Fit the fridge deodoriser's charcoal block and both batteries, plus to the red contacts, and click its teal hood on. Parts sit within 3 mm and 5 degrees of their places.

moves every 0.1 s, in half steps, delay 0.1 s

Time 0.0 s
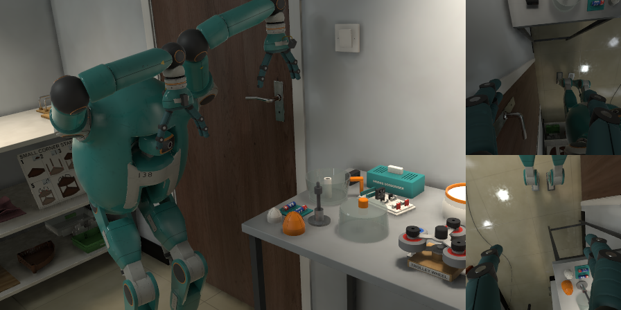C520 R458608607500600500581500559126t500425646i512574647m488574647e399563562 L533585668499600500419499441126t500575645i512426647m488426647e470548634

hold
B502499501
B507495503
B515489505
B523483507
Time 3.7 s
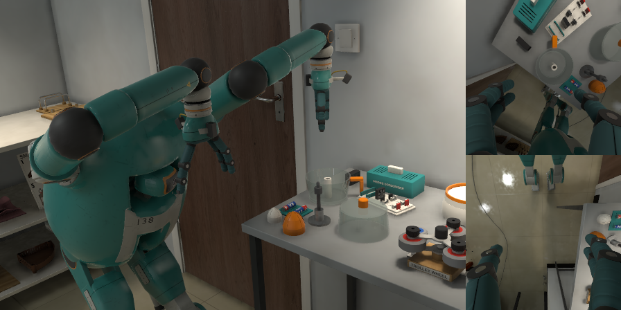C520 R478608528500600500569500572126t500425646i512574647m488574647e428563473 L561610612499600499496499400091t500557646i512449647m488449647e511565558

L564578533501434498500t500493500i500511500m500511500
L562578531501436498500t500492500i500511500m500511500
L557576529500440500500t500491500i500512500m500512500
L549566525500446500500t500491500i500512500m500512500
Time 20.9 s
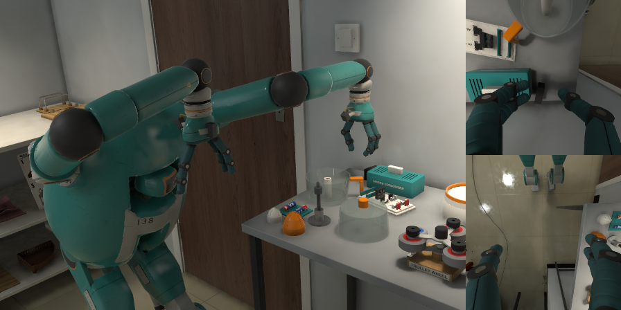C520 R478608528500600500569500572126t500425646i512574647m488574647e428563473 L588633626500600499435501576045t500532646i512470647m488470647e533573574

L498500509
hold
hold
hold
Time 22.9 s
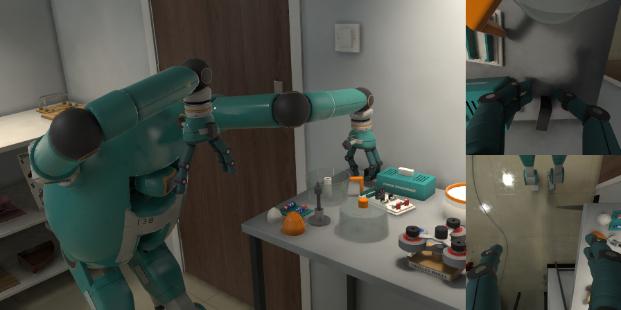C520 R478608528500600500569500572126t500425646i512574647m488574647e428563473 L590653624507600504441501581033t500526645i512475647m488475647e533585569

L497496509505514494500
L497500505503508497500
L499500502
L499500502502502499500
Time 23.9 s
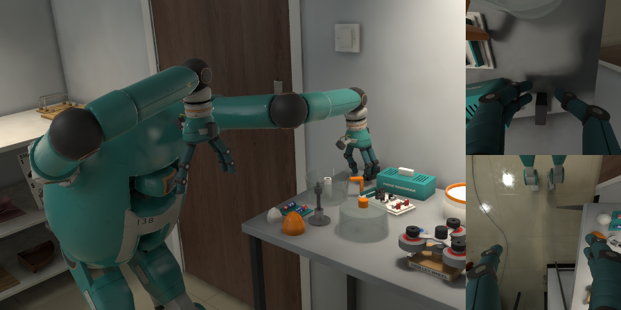C520 R478608528500600500569500572126t500425646i512574647m488574647e428563473 L589653626510599506448500585034t500526645i512475647m488475647e532585569

L537500520t500499500i500501500m500501500e524498530
L535498519499502498500m500501500
L528500517
L520500511
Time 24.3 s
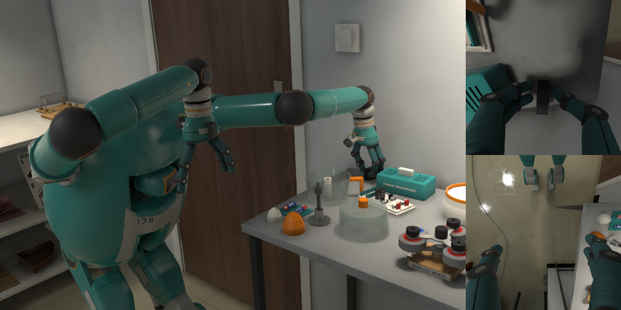C520 R478608528500600500569500572126t500425646i512574647m488574647e428563473 L597653630511599506448500586030t500524645i512477646m488476646e537585575

L510500505
L502500501500500500500
L500500500
Lt500496500i500504500m500504500
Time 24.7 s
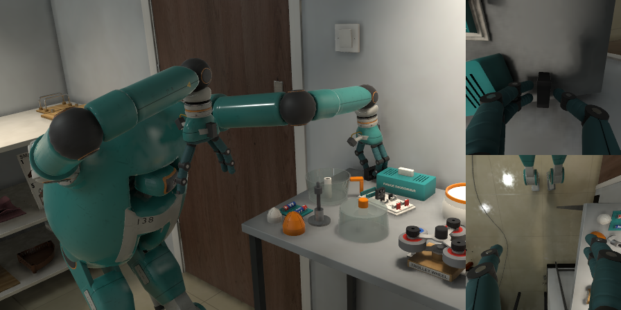C520 R478608528500600500569500572126t500425646i512574647m488574647e428563473 L599653631511599506448500586031t500524645i512477647m488476646e538586576

Lt500495500i500505500
Lm500504500
Lt500495500i500505500m500504500
Lt500495500i500505500m500504500
Lt500495500i500505500m500504500
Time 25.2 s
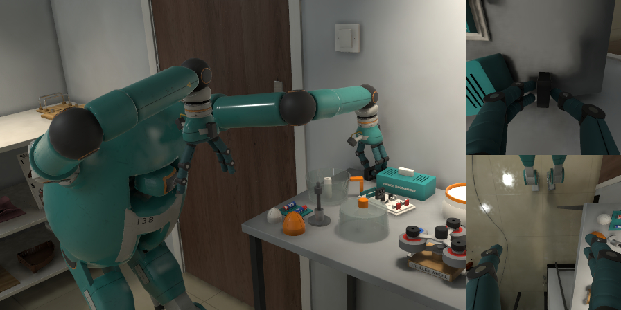C520 R478608528500600500569500572126t500425646i512574647m488574647e428563473 L599653631511599506448500586020t500519645i512482647m488481646e538586576

Lt500501500i500501500m500504500
Lt500497499i500502499m500501500
Lt500491496i500507497m500505498
Lt500485494i500511496m500508497
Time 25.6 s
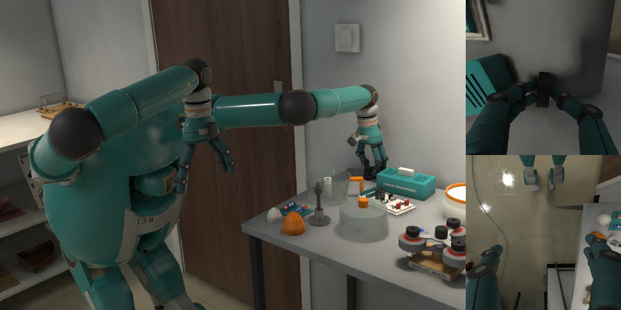C520 R478608528500600500569500572126t500425646i512574647m488574647e428563473 L599653631511599506448500586018t500518646i512484647m488483647e538586576

L500496500t500484494i500512496m500511496
L498476499
L497450497t500486494
L490424488
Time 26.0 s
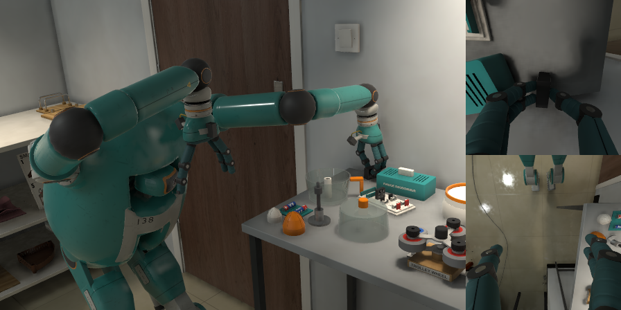C520 R478608528500600500569500572126t500425646i512574647m488574647e428563473 L598649631511599506448500586015t500515645i512484647m488483646e537583576

L487410479
L485418450e465456473
L483440424500498500500e456468459
L483466403e449486449
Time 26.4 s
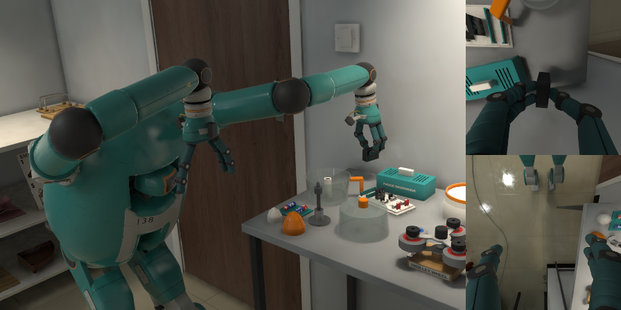C520 R478608528500600500569500572126t500425646i512574647m488574647e428563473 L596632623511599506448501586015t500515645i512484647m488483646e530575570

L484488394
L486498391501498502500
L488502397
L490524426
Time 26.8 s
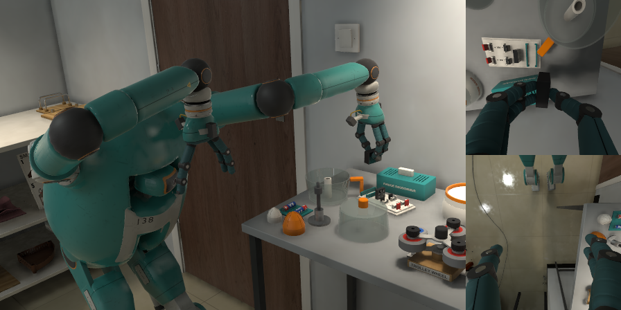C520 R478608528500600500569500572126t500425646i512574647m488574647e428563473 L593629601511599507447500585015t500515645i512484647m488483646e520577559

L495544456
L499548482e495520491
L501538496
L500524500
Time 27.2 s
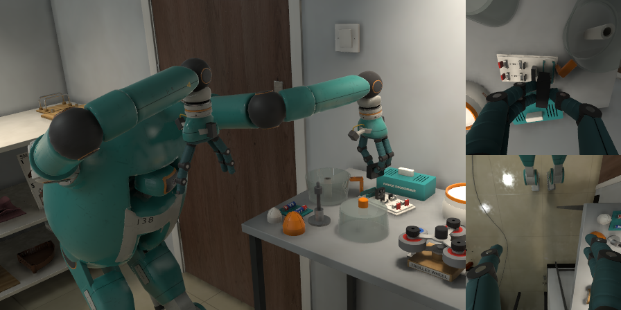C520 R478609528500600500569500572126t500425646i512574647m488574647e428563473 L592638592510599507447500585015t500515645i512484647m488483646e517581556

L500512500
L500508500
hold
hold
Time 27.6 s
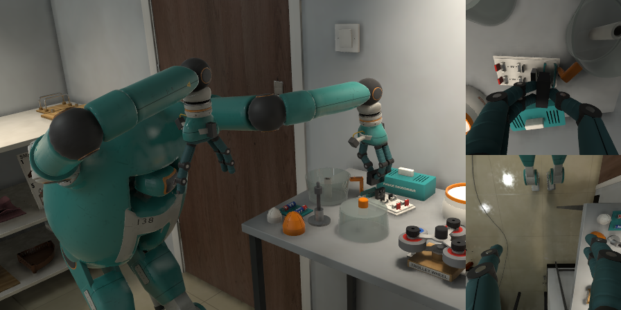C520 R478608528500600500569500572126t500425646i512574647m488574647e428563473 L592640592510599507447500585015t500515645i512484647m488483646e518582556

hold
L498520501496496495500
L498536499493494492500
L503530489494496495500
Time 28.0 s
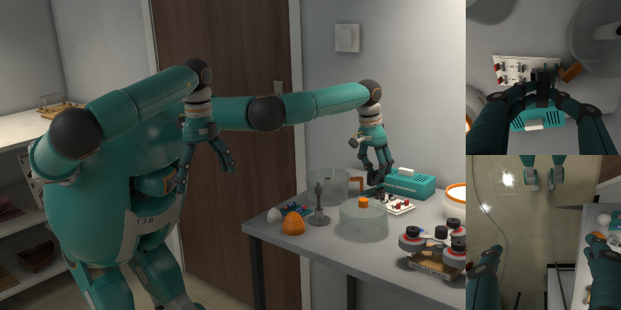C520 R478608528500600500569500572126t500425646i512574647m488574647e428563473 L591643592513599505445503584015t500515645i512484647m488483646e517584555

L512510478
L515502473
L517502472
L515500474
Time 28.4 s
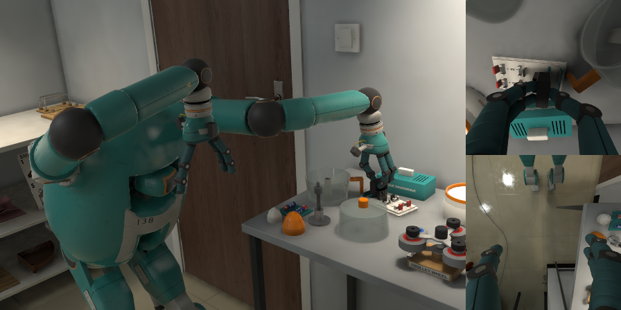C520 R478608528500600500569500572126t500425646i512574647m488574647e428563473 L594646588514599504444505583015t500515645i512484647m488483646e517586555

L513498479498500499500
L503490497488502502500
L493480517480502504500e517458520
L491478524478502504500e515458521
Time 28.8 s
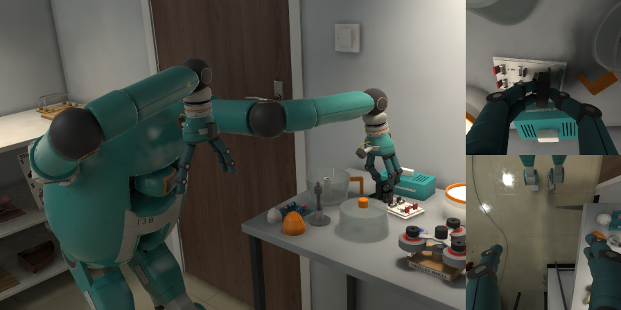C520 R478608528500600500569500572126t500425646i512574647m488574647e428563473 L596644585513599498445509583015t500515645i512484647m488483646e519582557

L491484519482502503500e517470520
L493492512489500503500
L498492507494500502500
L499498504
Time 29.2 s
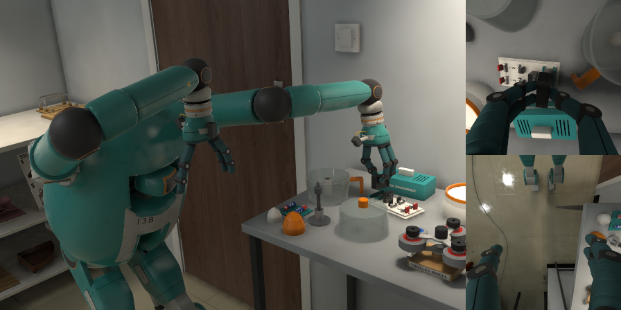C520 R478608528500600500569500572126t500425646i512574647m488574647e428563473 L594641588511599487445517582015t500515645i512484647m488483646e522578560

L499498502498500501500
hold
hold
Lt500487495i500513495m500512495
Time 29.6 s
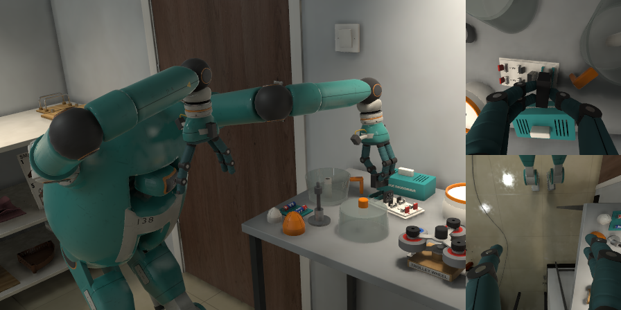C520 R478608528500600500569500572126t500425646i512574647m488574647e428563473 L593641589510598486445518582015t500515645i512484647m488483646e522577561

hold
L501500502
hold
hold
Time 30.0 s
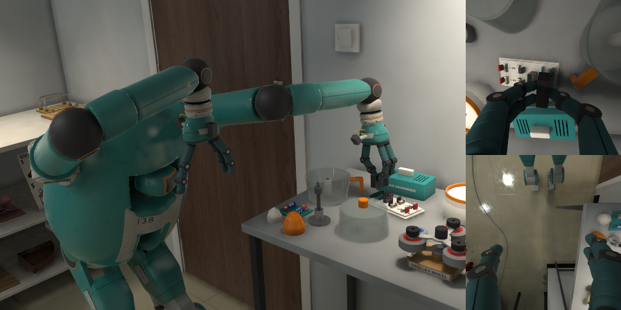C520 R478608528500600500569500572126t500425646i512574647m488574647e428563473 L594641589510598486445518582015t500516645i512484647m488484646e522577561

hold
L498508501499498498500
L496518499497498497500
L496518499497498497500
L496514501497498497500
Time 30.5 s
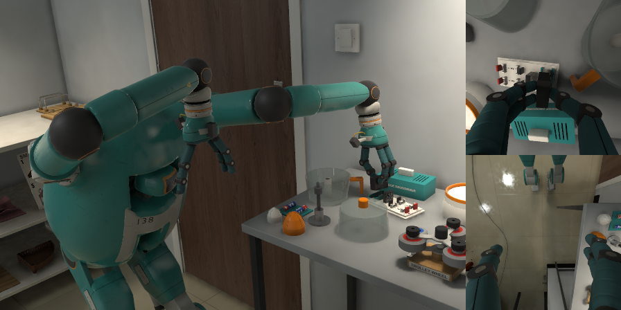C520 R478608528500600500569500572126t500425646i512574647m488574647e428563473 L593644589512598484444520581015t500516645i512484647m488484646e521579560

L498514499
L498514499
L499510502
L497504505
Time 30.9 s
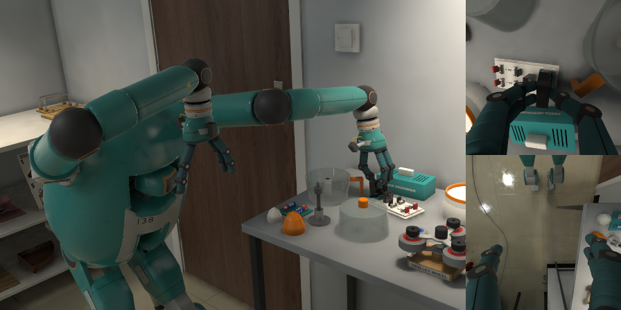C520 R478608528500600500569500572126t500425646i512574647m488574647e428563473 L592646589513598484444521580015t500516645i512484647m488484646e521580559

L497500505502500501500
L498500501505500503500
L503502497512500507500
L507502496518502511500
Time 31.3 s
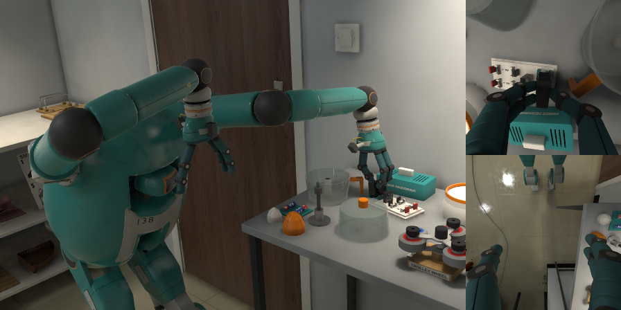C520 R478608528500600500569500572126t500425646i512574647m488574647e428563473 L592647589511599488444516581015t500516645i512484646m488484646e521581559

L508502498516502510500
L509502502507500504500
L504506501505500496500
L498508499507500489500
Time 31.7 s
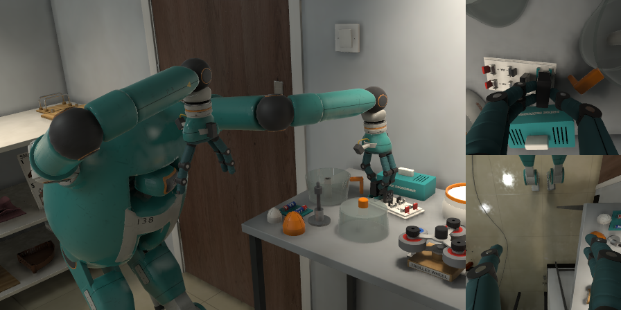C520 R478608528500600500569500572126t500425646i512574647m488574647e428563473 L594647589507600496444507583015t500516645i512484646m488484646e522584559

L494512495509500487500
L494512495507500489500
L497510497505500494500
L499508496503500497500
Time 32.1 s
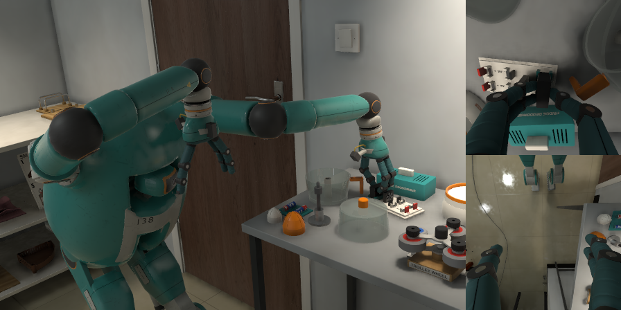C520 R478608528500600500569500572126t500425646i512574647m488574647e428563473 L593650589515599501445507583015t500516645i512484646m488484646e517587555

hold
hold
R476500482 Lt500490496i500509497m500508497
R452500465 L498500501t500496499i500503499m500503499
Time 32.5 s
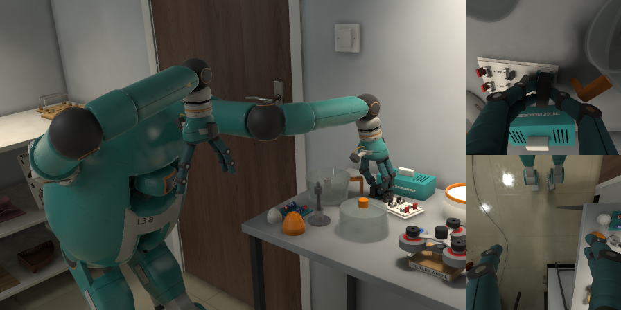C520 R476608527500600500569500572126t500425646i512574647m488574647e426563472 L593650589515599502445507583015t500516645i512485646m488484646e517587554

R432500449 L498482499t500501500i500499500m500499500e501484502
R425500447 L496460499t500502500i500498500m500498500e496472501
R437498457 L480442498499498502500i500498500m500498500e484464496
R455498468 L459436496499494504500e472462490
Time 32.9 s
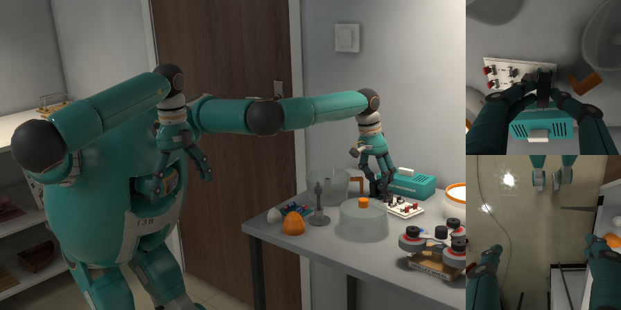C520 R462608516501600500569499572126t500425646i512574647m488574647e409566465 L591643588514599502444507583019t500518646i512482647m488482646e515583554

R473500481 L431448494500494506500e449466478
R486502488 L408466492500494506500e432478468
R494500494 L397478492500492506500t500502500m500501500e421484468
L393490493500492506500e420492470
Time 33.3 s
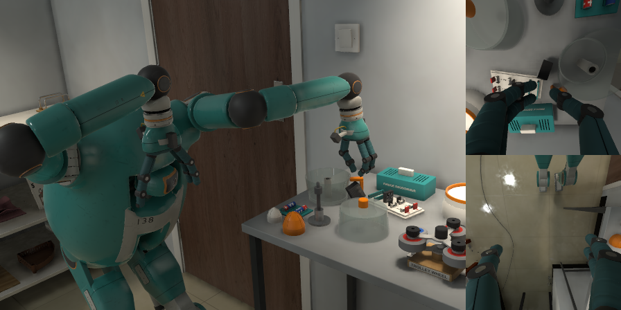C520 R458608513500600500569500572126t500425646i512574647m488574647e404566463 L573634587510599502440505580020t500518645i512482647m488481646e501577548

R498500501 L393496491498492507500m500500501e419496474
L393500491498492507500e416500478
L393506491498494509500i500499500e417506481
L395510490500494508500e414510486
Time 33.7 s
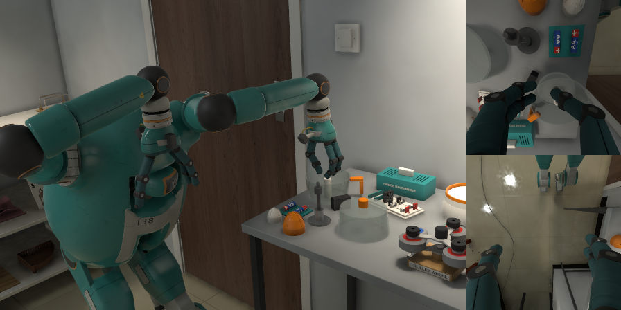C520 R458608513500600500569500572126t500425646i512574647m488574647e404566463 L550634585506600501436503576022t500520645i512482647m488481647e483577543

L401522490500492508500e417518490
L410532492498492507500e425522494
L436536494497494505500e448512499
L462538499499496504500e469500501
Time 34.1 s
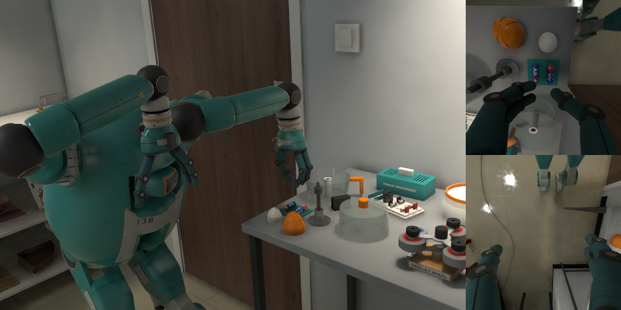C520 R458608513500600500569500572126t500425646i512574647m488574647e404566463 L531640583502600500432501573022t500520645i512481647m488481647e467581542

L483530499e489490503
L493518498e499490504
L498510501e503490503
L500506500501500502500e505488503
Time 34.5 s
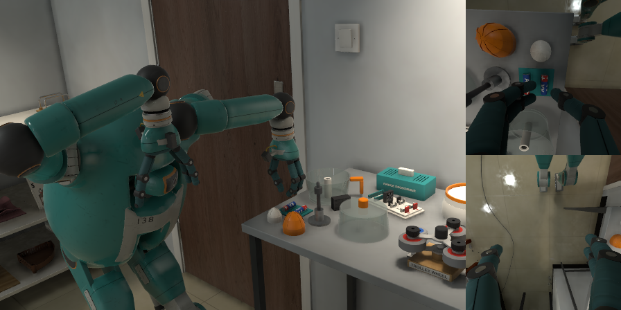C520 R458608513500600500569500572126t500425646i512574647m488574647e404565463 L528644583501600500431500572022t500520645i512481647m488481647e465579542

Le502492501
hold
hold
hold
L504518507
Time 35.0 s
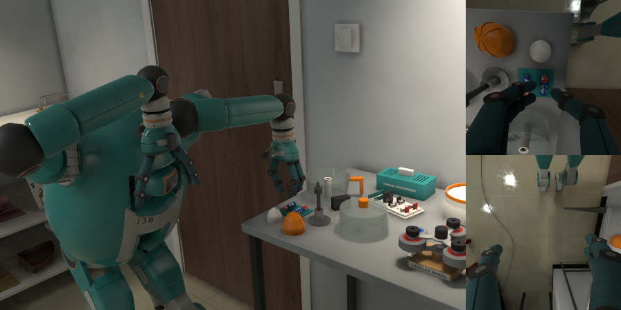C520 R458608513500600500569500572126t500425646i512574647m488574647e404566463 L528645583500600500431500572022t500520645i512481647m488481647e465578542

L507538510
L507544510
L506538506
L503532503
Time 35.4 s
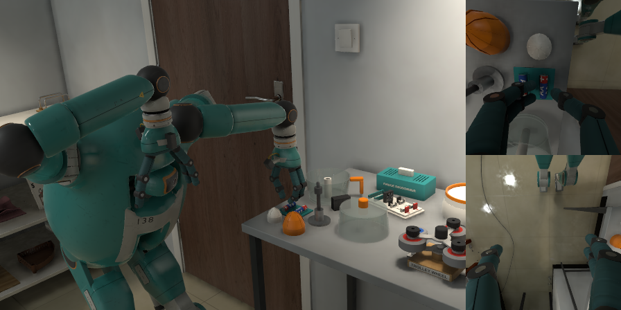C520 R458608513500600500569500572126t500425646i512574647m488574647e404566463 L530652585500600500431500572022t500520645i512481647m488481647e469582541

L500526500
L500518500
L500510500
L500508500500498500500
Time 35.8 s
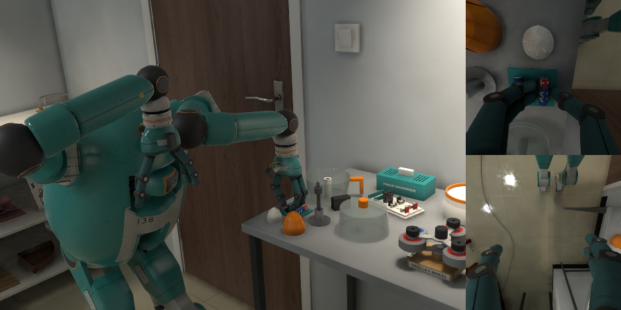C520 R458608513500600500569500572126t500425646i512574647m488574647e404566463 L530656585500600500431500573022t500520645i512481646m488482647e470585541

Lm500499500
hold
R502500499
Li500499501m500498501
L499504502t500499500
L497502503
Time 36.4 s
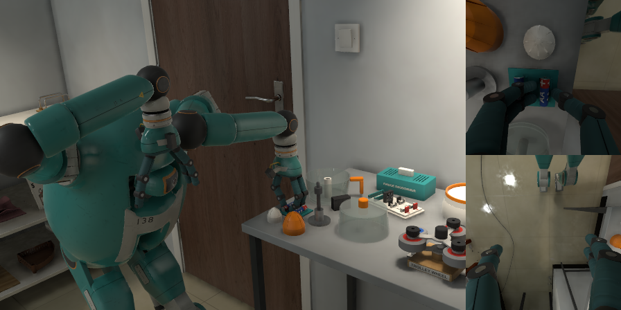C520 R458608513500600500569500572126t500425646i512574647m488574647e404566463 L530656585501600500431501572022t500521646i512482646m488482646e470585541

L492502509i500499501m500498501e501490502
L486502515e498494501
L484504517
L488504514m500501500
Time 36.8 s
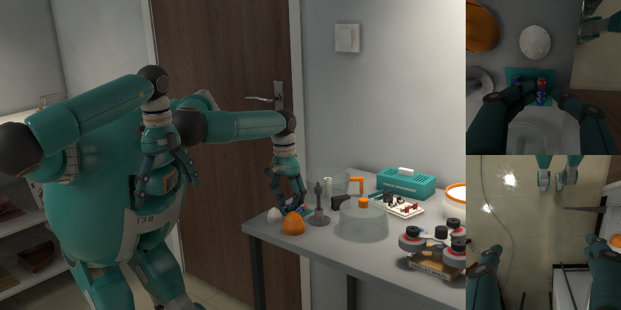C520 R458609513500600500569500572126t500425646i512574647m488574647e404566463 L528656586501600499431501572024t500520646i512478647m488478647e470584541

L492504509501500502500i500505500
Li500506499m500504499
Li500507499
Li500508499m500505499
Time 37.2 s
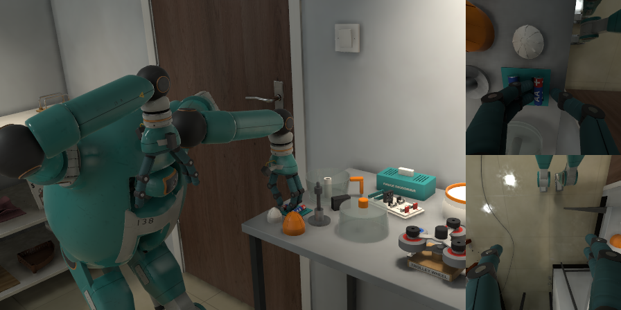C520 R458608513500600500569500572126t500425646i512574647m488574647e404566463 L527656587501600499431501572025t500520646i512477648m488478647e470584541

Li500508499m500505499
Li500508498m500505499
Li500508498m500505499
Li500507498m500504499
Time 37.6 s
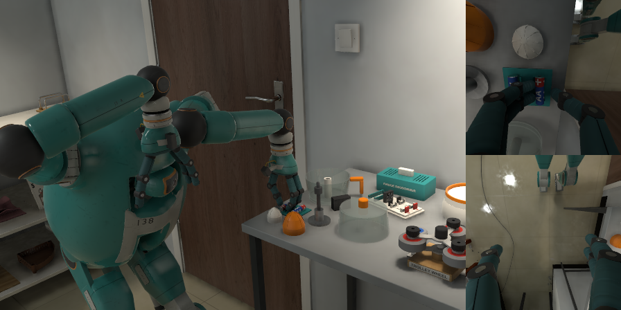C520 R458608513500600500569500572126t500425646i512574647m488574647e404566463 L527656587501600499431501572021t500520646i512481647m488482647e470584541

L497504503
hold
Li500504499m500501500
hold
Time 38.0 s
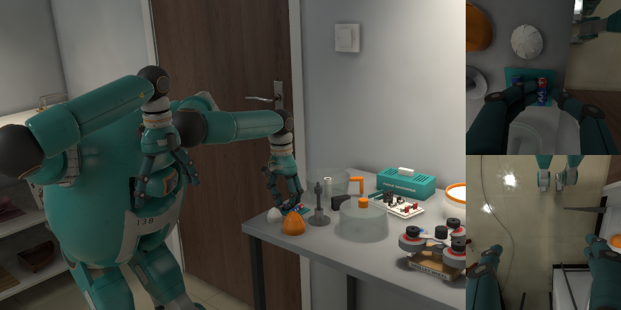C520 R458608513500600500569500572126t500425646i512574647m488574647e404566463 L527656587501600499431501572020t500520646i512482646m488483646e470584541

Li500503499m500501500
Lm500499500
hold
hold
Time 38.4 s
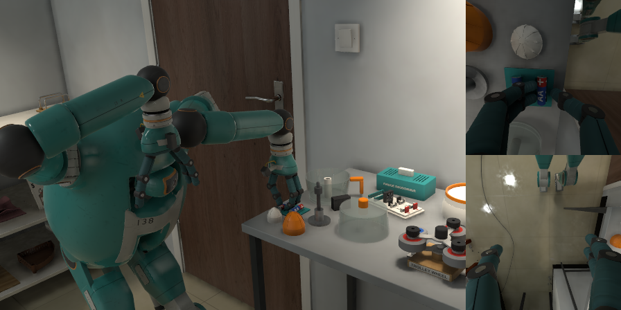C520 R458608513500600500569500572126t500425646i512574647m488574647e404566463 L527656587501600499431501572020t500520646i512482646m488482646e470584541

L503500497i500502499
L506500492t500496500i500505500m500503501
Lt500495500i500499501m500499501
L501498498t500495500i500498501
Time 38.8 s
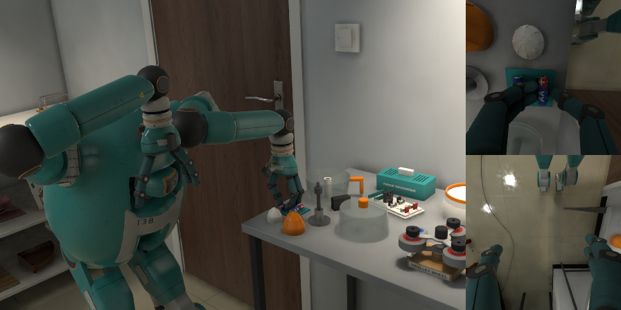C520 R458608513500600500569500572126t500425646i512574647m488574647e404566463 L528656587500600500431500572017t500518646i512484646m488484646e470584541

Lt500498499i500499500m500501500
L502500499t500496498i500503499m500504499
Lt500493497i500507498m500507498
Lt500495498i500505499m500505499
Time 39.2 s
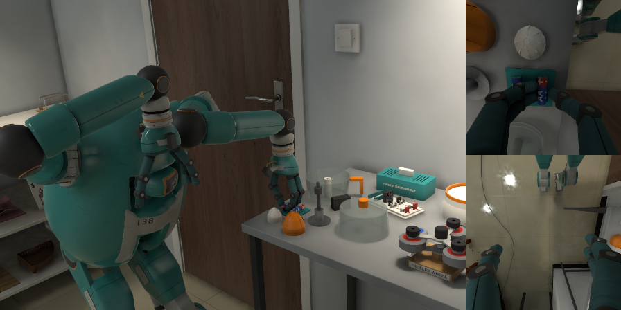C520 R458608513500600500569500572126t500425646i512574647m488574647e404566463 L528656587500600500431500572014t500516645i512484646m488484646e470584541

Li500504499
Lt500497499m500503499
L500498500
hold
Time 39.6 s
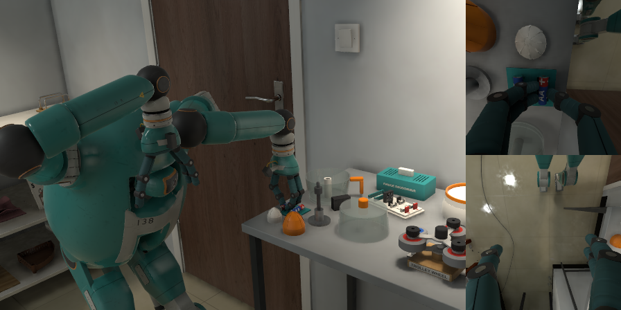C520 R458608513500600500569500572126t500425646i512574647m488574647e404566463 L528656586500600500431500572010t500513644i512486646m488486646e470584541

L500496500m500503499
L500492500t500496499i500504499m500504499
L500470500t500495498i500505499
L504446499500498500500t500494498m500505499
